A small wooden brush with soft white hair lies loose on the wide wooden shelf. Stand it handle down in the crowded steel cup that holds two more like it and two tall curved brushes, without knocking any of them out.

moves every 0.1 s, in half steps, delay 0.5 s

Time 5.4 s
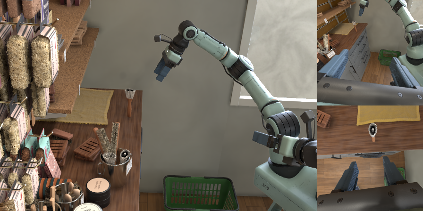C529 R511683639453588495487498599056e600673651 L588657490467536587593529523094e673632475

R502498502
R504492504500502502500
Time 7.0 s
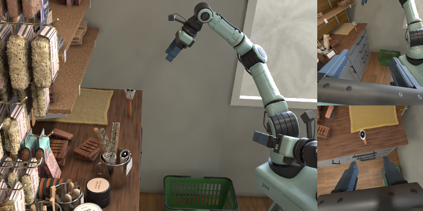C529 R522660646446584505502495600056e611658648 L589657490467536587593529523094e673632475

R478468446504514502500e493444408
R464486445504514500500e480454408
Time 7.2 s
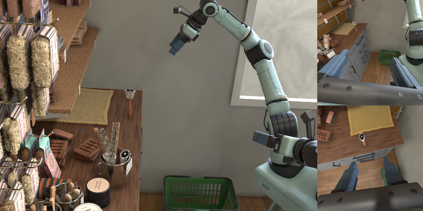C529 R525652645445583509507494600056e616651643 L589657489467536587593529523094e673632475

R455504450502514498500e465466411
R443522456502514496500e451478417
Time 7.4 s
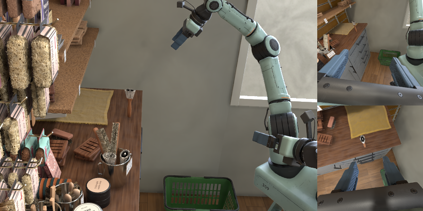C529 R526645641444582513512492599056e619644637 L589657489467536587593529523094e673632475

R434542463499514494500e442490426
R431558473497514492500e435502434
